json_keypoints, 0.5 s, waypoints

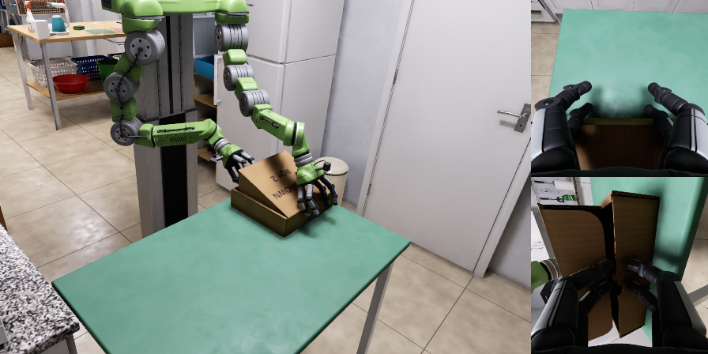R 468 -51 70, 91 0 -40, -40 0 -91, 18, tips 18 -17 147, 18 17 147, -18 17 147, -18 -18 147. L 751 -11 69, 58 0 -82, 0 -100 0, 79, tips 19 48 147, 18 -48 147, -18 -49 147, -18 48 146. Base. Camera 1304 -947 747, -57 67 -48, 73 68 7
{"right": {"points": [358.7, -50.8, 118.5, 476.1, -51.2, 87.4, 460.8, -51.1, 52.6], "thumb": [18.1, -17.2, 146.5], "index": [18.4, 16.8, 146.6], "middle": [-18.4, 17.4, 146.9], "ring": [-18.4, -17.5, 146.8]}, "left": {"points": [681.8, -11.3, 166.8, 751.1, -61.0, 68.9, 751.0, 38.5, 68.7], "thumb": [18.6, 47.8, 146.7], "index": [18.4, -47.6, 146.6], "middle": [-18.4, -49.0, 147.1], "ring": [-18.4, 47.7, 146.4]}, "base": [0.0, 0.0, 0.000]}

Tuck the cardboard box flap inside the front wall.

{"right": {"points": [359.9, -50.5, 119.2, 477.5, -50.8, 88.2, 461.7, -50.6, 52.7], "thumb": [19.0, -16.9, 146.4], "index": [18.4, 16.7, 146.8], "middle": [-18.4, 16.7, 146.9], "ring": [-18.4, -17.4, 146.8]}, "left": {"points": [676.0, -11.5, 173.3, 745.2, -61.5, 75.3, 745.4, 38.3, 75.3], "index": [18.4, -48.0, 146.6], "middle": [-18.4, -48.0, 147.1], "ring": [-18.4, 48.8, 147.1]}, "base": [0.1, 0.0, 0.000]}
